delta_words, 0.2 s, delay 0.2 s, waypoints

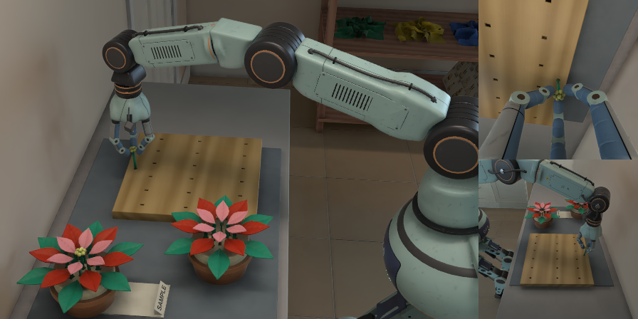R -232 881 1260, 0 100 0, -92 0 38, 17, tips 0 -15 148, 16 9 148, -14 9 148. Base. Camera 976, 1 59 81, 100 -2 0

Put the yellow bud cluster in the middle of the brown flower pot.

R up 25 tipaway 0 close 14t500502499i497499499m501499499 B499500500
